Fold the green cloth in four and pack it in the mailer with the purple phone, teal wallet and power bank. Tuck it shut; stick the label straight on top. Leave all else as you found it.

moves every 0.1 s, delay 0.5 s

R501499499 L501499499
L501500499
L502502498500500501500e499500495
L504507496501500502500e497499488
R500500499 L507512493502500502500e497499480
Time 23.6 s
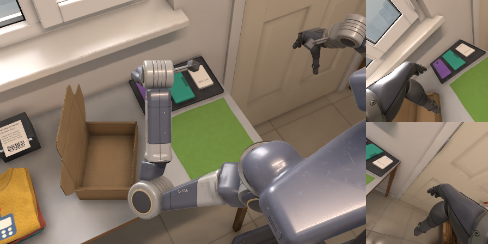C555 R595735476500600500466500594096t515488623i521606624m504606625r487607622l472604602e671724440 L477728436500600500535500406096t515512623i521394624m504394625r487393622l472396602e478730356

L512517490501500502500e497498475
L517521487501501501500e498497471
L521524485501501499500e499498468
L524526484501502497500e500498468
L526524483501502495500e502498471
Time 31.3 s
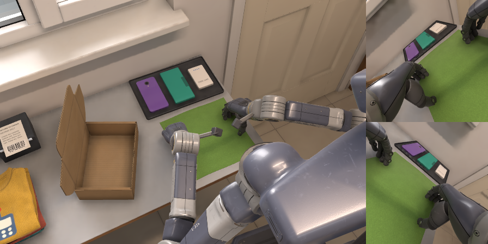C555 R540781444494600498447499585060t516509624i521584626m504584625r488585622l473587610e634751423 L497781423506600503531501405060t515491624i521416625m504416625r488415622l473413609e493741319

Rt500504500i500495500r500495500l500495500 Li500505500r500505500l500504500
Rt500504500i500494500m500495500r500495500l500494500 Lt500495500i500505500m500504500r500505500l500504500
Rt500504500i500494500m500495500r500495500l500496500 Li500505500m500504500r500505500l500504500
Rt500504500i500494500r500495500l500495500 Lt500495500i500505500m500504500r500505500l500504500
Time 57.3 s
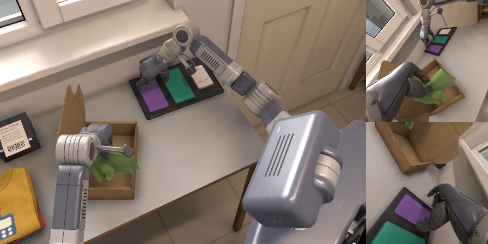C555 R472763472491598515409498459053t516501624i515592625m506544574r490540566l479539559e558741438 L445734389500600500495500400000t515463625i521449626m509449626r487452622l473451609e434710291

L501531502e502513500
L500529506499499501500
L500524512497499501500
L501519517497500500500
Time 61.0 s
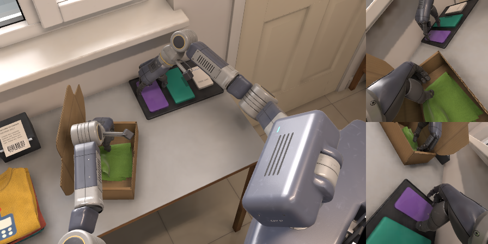C555 R470775477492598515409498459053t516501624i515592625m506544574r490540566l479539559e555743437 L439771420500600496499496400027t515474625i521432626m504433626r487432622l472430609e442723318

Rt501508500i500499500 L497492447505500499500t500494500i500507500m500506500r500506500l500506500e497510444
Rt501504501i500498501 L497492447505500499500t500494499i500507499m500506499r500506500l500506500
Rt501512501i500490500m500500499r500500499l500500499 L497492447504500499500t500494499i500506499m500506499r500506500l500506500
Rt501519500i501480499m500500497r500500497l500500497 L497492448504500499500i500503499m500501499r500505500l500505500
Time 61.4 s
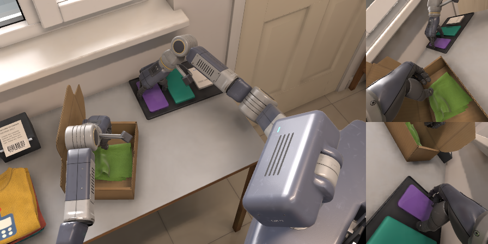C555 R470780477491598515409498459052t515500624i515592625m506544574r490540566l479539559e555745436 L440756410500600503500503400015t515468625i521438626m504438626r487437622l472435610e437719306

R500502499t502525498i502476497 L495492448505501499500t501490497i500505498m500501499e517515449
Rt502526498i502478498m500500497r500500497 L490493449506500499500t502483493i499509496m501503498e522516451
Rm500500497r500500497l501501498 L478495457508499497500t502483493e524521462
Rm500500497l501501498 L465498467510499495500t501493498i500505499m500501500e521522477
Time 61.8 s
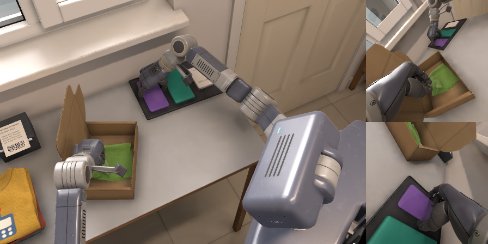C555 R470780477492598516409499459048t515504624i515589625m506544574r490540566l479539559e555745436 L439751387499599511500511401001t515461625i521445626m504445626r487444622l472442610e435723281

Rm500500497r500500497l501501498 L457501480510499495500t501499500i500502500m500499501
Rm500500497r500500497l500500498 L456502491509498495500
L463503497507498495500
Ri501478498m500500497r500501497l500500498 L471502498506499496500i500503499m500501500
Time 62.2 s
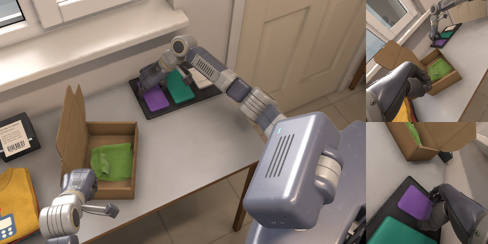C555 R470780477492598516409499459045t514504624i515585625m506544571r490540563l479539557e555745436 L436747365500598519500519402000t515456624i521448625m504447624r487449622l472447610e443730258

L479501499505499498500
L486501499503499499500
Rm500501498r499501499l500501499 L494500500
hold
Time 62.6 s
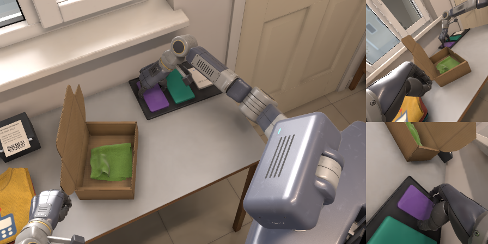C555 R470780477492598516409499459045t514504624i515585625m506544567r490540560l479540554e555745436 L419747356507594534504534406000t514456624i521447626m504447625r487449622l472447610e450739253

L501499500500500500500
Rr500502499l500501499
R501501499
R501495499
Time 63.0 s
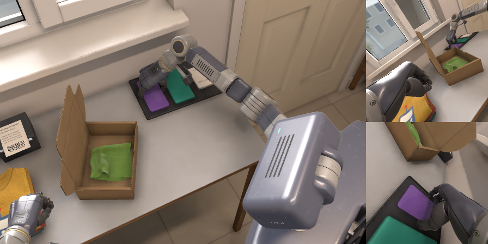C555 R470780477492598516409499459045t514504624i515585625m506544564r491541557l479540552e555745436 L409748355510591541507541409000t514457624i521447626m504448625r487449622l472447610e449741256

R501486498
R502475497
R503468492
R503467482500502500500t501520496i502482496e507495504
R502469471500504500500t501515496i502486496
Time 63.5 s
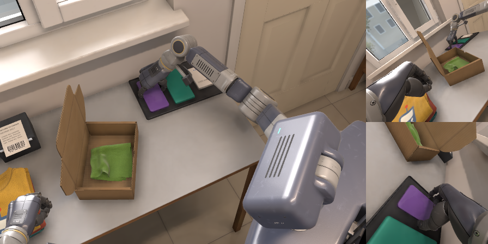C555 R470780477492598516409499459046t514504624i515586625m506545563r490543556l478542551e555745436 L408748355510590541507541409000t514457624i521447626m504448625r487449622l472447610e449741256

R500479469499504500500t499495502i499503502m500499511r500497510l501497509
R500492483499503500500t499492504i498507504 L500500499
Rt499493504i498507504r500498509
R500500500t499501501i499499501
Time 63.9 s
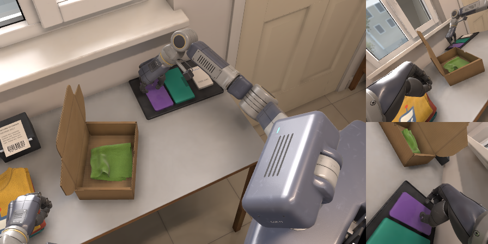C555 R470771475491598516409498459013t516527623i516565624m506545563r490543556l478542551e556743437 L408748355510590541507541409000t514457624i521447626m504448625r487449622l472447610e449741256

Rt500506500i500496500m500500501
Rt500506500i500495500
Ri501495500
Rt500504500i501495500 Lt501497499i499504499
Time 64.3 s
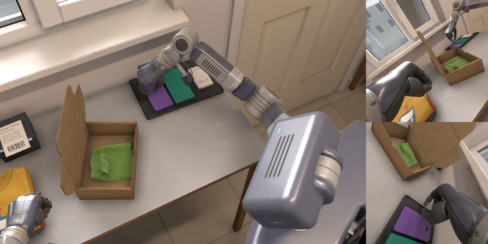C555 R471762465492598516407498464006t516531623i516562624m506543571r490540563l479539557e559744437 L408748355510590541507541409000t514457624i521447626m504448625r487449622l472447610e449741256

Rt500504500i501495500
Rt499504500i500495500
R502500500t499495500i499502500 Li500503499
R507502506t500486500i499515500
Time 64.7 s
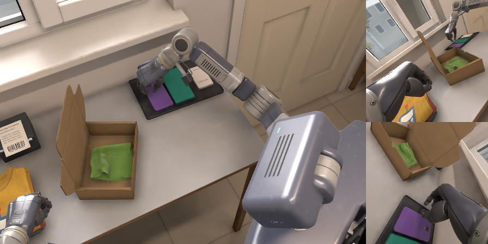C555 R470762465492599515407498464003t515534624i516560625m506543574r490540566l479539560e559744437 L408748355510590541507541409000t514457624i521447626m504448625r487449622l472447610e449741256

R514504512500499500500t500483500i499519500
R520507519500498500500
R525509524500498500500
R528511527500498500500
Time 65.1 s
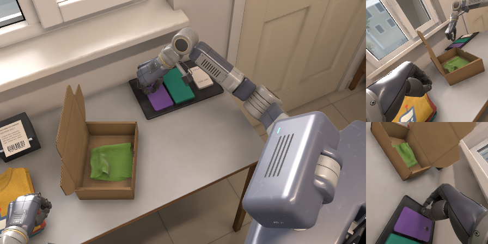C555 R470762465492599515407498464000t515539624i517554626m506543574r490540566l479539560e559744437 L408748355510590541507541409000t514457624i521448626m504448625r487449622l472447610e449741256

R529511528500498500500
R526510525500498500500
R522509520501498500500
R515509514
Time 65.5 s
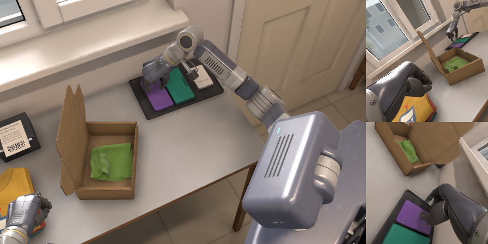C555 R475764470492599515407498463018t515524624i516570626m506544574r490540566l479539560e561744437 L408748355510590541507541409000t514457624i521448626m504448625r487449622l472447610e449741256

R509510508
R505511504
R503512501e502501500
R501511499
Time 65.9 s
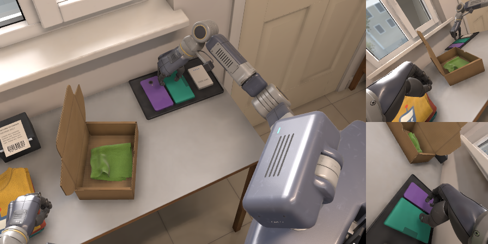C555 R487769482492599515408498460022t515521624i515572626m506544574r490540566l479539560e565744438 L408748355510590541507541409000t514457624i521448626m504448625r487449622l472447610e449741256

R500510499 Li500502499
R497506497
R493505496
R491505496
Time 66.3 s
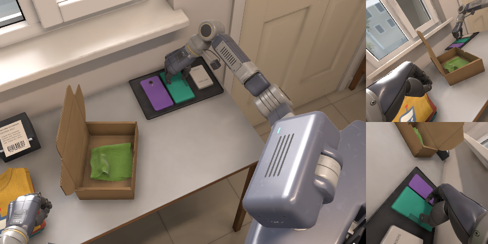C555 R492774487491598515409498459022t515521624i515572626m506544574r490540566l479539560e567744438 L408748355510590541507541409000t514457624i521448626m504448625r487449622l472447610e449741256

R493505496
R499505498t502503500i499502500
R505505501t502504500
R508505503
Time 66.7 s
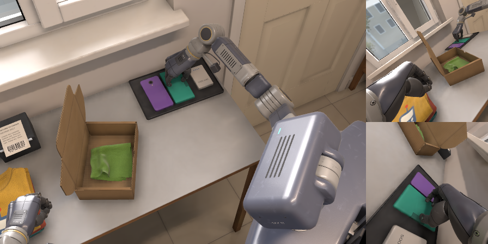C555 R492777487491598516409499459023t514520624i515572626m506544574r490540566l479539560e567745437 L408748355510590541507541409000t514457624i521447626m504448625r487449622l472447610e449741256

R510504503t503502500
R511504504499500500500i500500499
R510502504t503497500
R507497502t502495501i500499499
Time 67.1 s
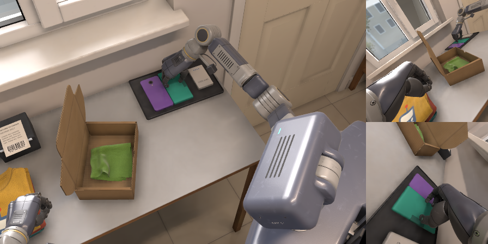C555 R489777486492598516409499459023t514519624i515571626m506543574r490540566l479539560e566745437 L408748355510590541507541409000t515457624i521447626m504448625r487449622l472447610e449741257

R504490499t502489501i500503500
R502485496t500483501i500512501
R502484493t499478500i501520501
R502486493t498482500i500518500
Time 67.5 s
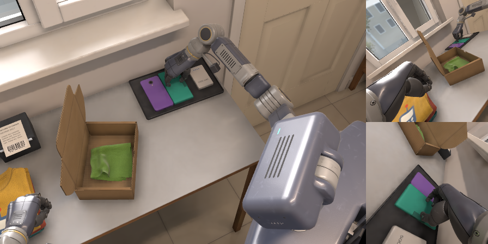C555 R492777487491598516409498459017t515527623i514574625m506543574r490540566l479539560e567745437 L408748355510590541508541409000t515457624i521447626m504448625r487449622l472447610e449741256

R502490494
R502494496
Ri500501500 Li500503499
hold
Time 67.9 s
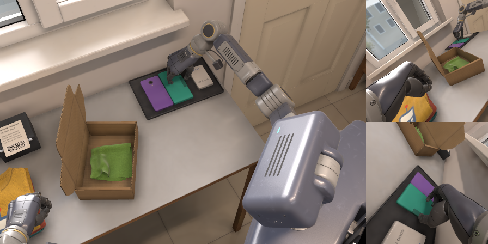C555 R494774487491598515409498459028t517517625i515577625m506543574r490540566l479539560e568744438 L408748356510590541507541409000t515457624i521447626m504448625r487449622l472447610e449741256

hold
R497502501501500497500
R493504502503499494500
R491505502504499493500 Li499503499
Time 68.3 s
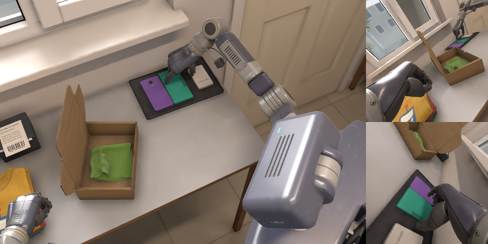C555 R495769485491598515409498459055t515499625i515595625m506543574r490540566l479539560e569744438 L408748355510590541507541409000t515457624i521447626m504448625r487449622l472447610e449741256

R493507502503499493500
R495508501502499495500
R498509500502500497500
R500509499
R501507500
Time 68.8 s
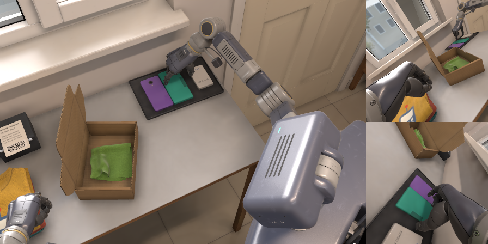C555 R493770486496598517409503458055t515499625i515595625m506543574r490540566l479539560e567743439 L408748355510590541507541409000t515457624i522447626m504448625r487449622l472447610e449741256

R503504501
R505501501
R507499502
R507499502
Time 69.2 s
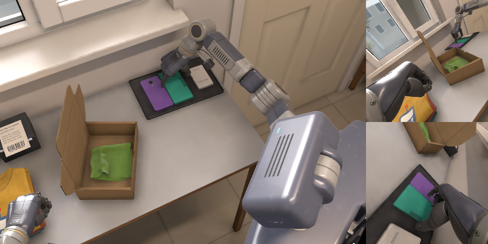C555 R491774487504598521410512458055t515499625i515595625m506543574r490540566l479539560e564741439 L408748355510590541507541409000t515457624i521447626m504448625r487449622l472447610e449741256

R507499502
R506500502
R506500502
R505498501
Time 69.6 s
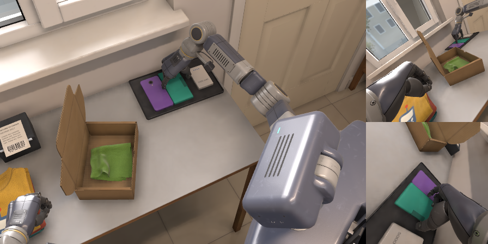C555 R492776487504598521410512458056t515499625i515595625m506543574r490540566l479539560e564742439 L408748355510590541507541409000t515457624i521447626m504448625r487449622l472447610e449741256

R503494500
R500491499500500501500e502494503
R499490499499500503500
R499491499498500505500
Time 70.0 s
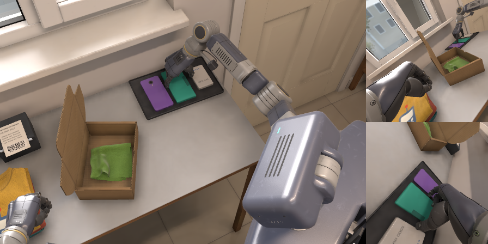C555 R494776488504598521410512458056t515499625i515595625m506543574r490540566l479539560e566742439 L408748355510590541507541409000t515457624i521447626m504448625r487449622l472447610e449741256

R499494499497500507500
R499497499497500507500
R500498499497500505500
R500498499498500503500
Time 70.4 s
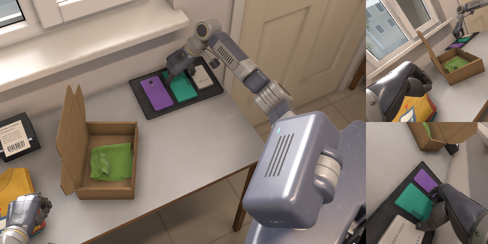C555 R495774489503598521410512458056t515499625i515595625m506543574r490540566l479539560e567741439 L408748355510590541507541409000t515457624i521447626m504448625r487449622l472447610e449741256

hold
R500499499500500501500
hold
hold
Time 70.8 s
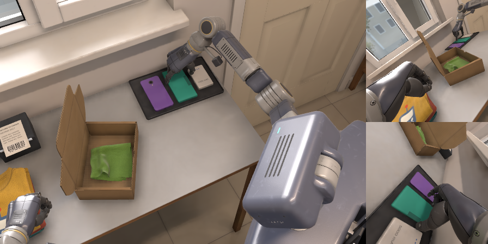C555 R494772488494598517409502458056t515499625i515595625m506543574r490540566l479539560e568742439 L408748355510590541507541409000t515457624i521447626m504448625r487449622l472447610e449741256

R502504499i500499500
R502510499t500506501i500493501r500500499l500500499
R502512500t500502500i500498500r499500500l500499500
R502512500t500508501i500492501m500500499r500500499l500500499
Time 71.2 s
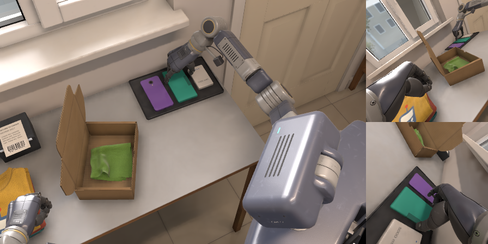C555 R494772488491598515409498458056t515499625i515595625m506543574r490540566l479539560e568742439 L408748355510590541507541409000t515457624i521447626m504448625r487449622l472447610e449741256

R501511499t500498499i500502499m500500501r500500501l500500501
R501510499 Li500502499
R501508499500501500500i500505499m500500501
R501506499
